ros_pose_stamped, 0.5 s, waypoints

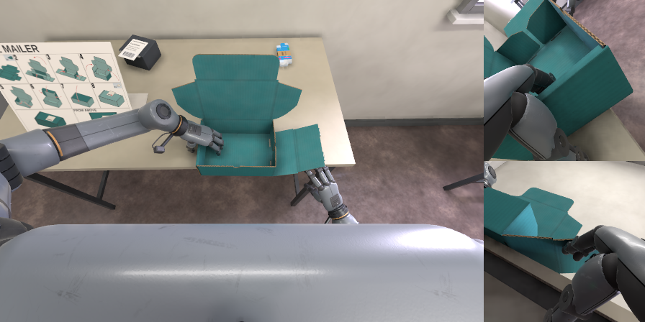R 368 -234 784, 81 47 -34, 30 17 94, 96, tips 16 -13 122, 29 104 124, 6 107 124, -18 107 121. L 457 130 819, 5 0 -100, 0 100 0, 77, tips 17 1 124, 28 -94 125, 6 -92 125, -17 -94 121. Base. Head 0 65. Camera 107 -1 1484, 42 0 -91, 0 -100 0
right_pose: {position: {x: 0.3681, y: -0.2338, z: 0.7837}, orientation: {x: 0.409, y: 0.711, z: 0.496, w: 0.285}}
right_gripper: {position: 0.0960}
right_thumb: {thumb_x: 0.0165, thumb_y: -0.0131, thumb_z: 0.1215}
right_index: {index_x: 0.0288, index_y: 0.1038, index_z: 0.1243}
right_middle: {middle_x: 0.0056, middle_y: 0.1069, middle_z: 0.1240}
right_ring: {ring_x: -0.0180, ring_y: 0.1071, ring_z: 0.1209}
left_pose: {position: {x: 0.4570, y: 0.1300, z: 0.8189}, orientation: {x: 0.001, y: 1.000, z: 0.001, w: 0.023}}
left_gripper: {position: 0.0771}
left_thumb: {thumb_x: 0.0166, thumb_y: 0.0008, thumb_z: 0.1238}
left_index: {index_x: 0.0279, index_y: -0.0937, index_z: 0.1249}
left_middle: {middle_x: 0.0056, middle_y: -0.0918, middle_z: 0.1247}
left_ring: {ring_x: -0.0168, ring_y: -0.0942, ring_z: 0.1213}
base: {forward: 0.0000, left: 0.0000, turn_left: 0.000}
head: {pan: -0.001, tilt: 1.141}

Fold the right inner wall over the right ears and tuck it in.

right_pose: {position: {x: 0.3741, y: -0.2318, z: 0.7877}, orientation: {x: 0.407, y: 0.712, z: 0.497, w: 0.284}}
right_thumb: {thumb_x: 0.0168, thumb_y: -0.0124, thumb_z: 0.1224}
right_index: {index_x: 0.0297, index_y: 0.1087, index_z: 0.1226}
right_middle: {middle_x: 0.0056, middle_y: 0.1072, middle_z: 0.1239}
right_ring: {ring_x: -0.0178, ring_y: 0.1065, ring_z: 0.1206}
left_pose: {position: {x: 0.4558, y: 0.1333, z: 0.8074}, orientation: {x: 0.004, y: 0.999, z: 0.021, w: 0.027}}
left_gripper: {position: 0.0782}
left_thumb: {thumb_x: 0.0167, thumb_y: 0.0007, thumb_z: 0.1238}
left_index: {index_x: 0.0272, index_y: -0.0901, index_z: 0.1253}
left_middle: {middle_x: 0.0056, middle_y: -0.0993, middle_z: 0.1257}
left_ring: {ring_x: -0.0164, ring_y: -0.0944, ring_z: 0.1213}
base: {forward: 0.0000, left: 0.0000, turn_left: -0.001}
